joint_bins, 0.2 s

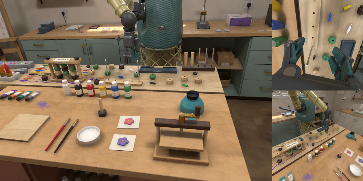R joints 143 27 24 111 -48 -51 -25, 695 -215 998, 0 0 -100, -91 42 0, 80. Torso joints 612. Base. Camera 1854 -112 1467, -86 -7 -51, -4 100 -7

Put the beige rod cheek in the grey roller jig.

122 139 124 125 117 128 100 181 128 128 128 128
